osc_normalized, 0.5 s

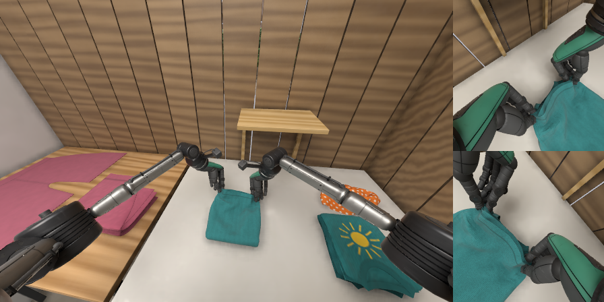R 566 -34 846, -36 -3 -93, 88 32 -35, 0, tips 16 41 125, 22 54 127, 2 47 125, -12 46 121, -28 49 109. L 570 112 876, -32 -27 -91, -92 32 23, 0, tips 15 -38 124, 22 -51 126, 5 -47 123, -13 -47 122, -28 -49 109. Base. Camera 136 14 1342, 83 13 -54, 15 -99 -2

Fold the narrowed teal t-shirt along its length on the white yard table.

[0.008, 0.003, -0.075, -0.053, 0.068, 0.044, 1.00, 0.000, 0.000, 0.000, 0.000, 0.000, 0.000, 0.000, 0.000, 0.000, 0.000, 0.000, 0.000, 0.000, 0.000, 0.000, -0.004, -0.004, 0.015, -0.075, 0.013, 0.001, 1.00, 0.000, 0.000, 0.000, 0.000, 0.000, 0.000, 0.000, 0.000, 0.000, 0.000, 0.000, 0.000, 0.000, 0.000, 0.000, 0.000, 0.000, 0.000]
